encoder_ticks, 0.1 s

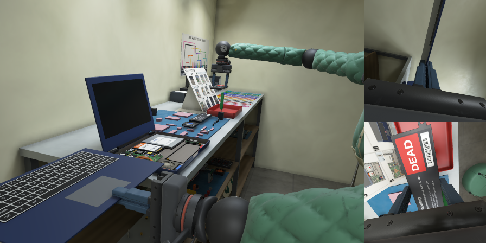R joints 101 69 -97 89 -85 93 -71, 787 -596 185, 0 1 -100, -100 -1 0, 63. L joints 62 97 -94 122 -57 -39 49, 654 613 89, 100 0 0, 0 0 100, 3. Torso joints 597. Base. Camera 392 999 343, 35 -91 -23, -93 -37 6
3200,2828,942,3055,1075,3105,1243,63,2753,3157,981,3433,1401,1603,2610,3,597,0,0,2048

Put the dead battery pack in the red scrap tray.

3165,2839,939,3003,1058,3074,1180,53,2753,3155,979,3431,1392,1596,2616,0,597,0,0,2048
